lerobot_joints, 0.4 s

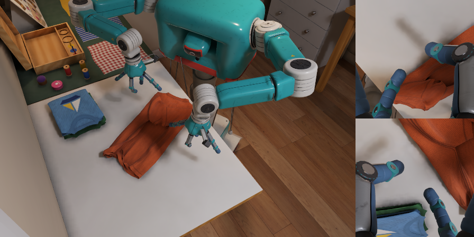R joints 90 48 -70 113 97 -88 73, 397 -107 132, 0 6 -100, 98 18 1, 37, tips 0 -26 123, 96 0 108, 0 25 123, -97 0 108. L joints 96 60 -85 93 -73 76 51, 511 215 133, 2 -13 -99, 100 1 2, 36, tips 0 25 123, 96 0 109, 0 -25 123, -92 0 112. Torso joints 369. Base. Camera 1077 497 982, -55 -34 -76, -53 85 0
{"right_j1.pos": 89.9, "right_j2.pos": 47.8, "right_j3.pos": -69.9, "right_j4.pos": 113.0, "right_j5.pos": 97.2, "right_j6.pos": -87.5, "right_j7.pos": 73.3, "right_grip.pos": 30, "right_thumb_x.pos": 0.0, "right_thumb_y.pos": -25.5, "right_thumb_z.pos": 123.4, "right_index_x.pos": 96.2, "right_index_y.pos": 0.0, "right_index_z.pos": 108.5, "right_middle_x.pos": 0.0, "right_middle_y.pos": 25.2, "right_middle_z.pos": 122.7, "right_ring_x.pos": -96.5, "right_ring_y.pos": 0.0, "right_ring_z.pos": 108.3, "left_j1.pos": 95.6, "left_j2.pos": 59.8, "left_j3.pos": -85.1, "left_j4.pos": 92.9, "left_j5.pos": -73.0, "left_j6.pos": 76.3, "left_j7.pos": 51.2, "left_grip.pos": 29, "left_thumb_x.pos": 0.0, "left_thumb_y.pos": 25.0, "left_thumb_z.pos": 123.1, "left_index_x.pos": 95.8, "left_index_y.pos": 0.0, "left_index_z.pos": 109.0, "left_middle_x.pos": 0.0, "left_middle_y.pos": -24.7, "left_middle_z.pos": 123.1, "left_ring_x.pos": -92.5, "left_ring_y.pos": 0.0, "left_ring_z.pos": 111.8, "t1.pos": 368.9, "forward.pos": 0.0, "left.pos": 0.0, "turn_left.pos": 0.0}

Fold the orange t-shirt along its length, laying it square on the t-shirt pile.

{"right_j1.pos": 91.8, "right_j2.pos": 37.7, "right_j3.pos": -72.9, "right_j4.pos": 108.1, "right_j5.pos": 94.0, "right_j6.pos": -88.3, "right_j7.pos": 70.9, "right_grip.pos": 30, "right_thumb_x.pos": 0.0, "right_thumb_y.pos": -25.5, "right_thumb_z.pos": 123.3, "right_index_x.pos": 96.2, "right_index_y.pos": 0.0, "right_index_z.pos": 108.4, "right_middle_x.pos": 0.0, "right_middle_y.pos": 25.3, "right_middle_z.pos": 122.7, "right_ring_x.pos": -95.6, "right_ring_y.pos": 0.0, "right_ring_z.pos": 109.1, "left_j1.pos": 96.4, "left_j2.pos": 46.1, "left_j3.pos": -86.6, "left_j4.pos": 80.3, "left_j5.pos": -75.3, "left_j6.pos": 76.0, "left_j7.pos": 53.0, "left_grip.pos": 28, "left_thumb_x.pos": 0.0, "left_thumb_y.pos": 24.0, "left_thumb_z.pos": 123.1, "left_index_x.pos": 97.1, "left_index_y.pos": 0.0, "left_index_z.pos": 108.2, "left_middle_x.pos": 0.0, "left_middle_y.pos": -24.6, "left_middle_z.pos": 123.1, "left_ring_x.pos": -96.0, "left_ring_y.pos": 0.0, "left_ring_z.pos": 108.8, "t1.pos": 368.6, "forward.pos": -0.2, "left.pos": 0.0, "turn_left.pos": 0.0}
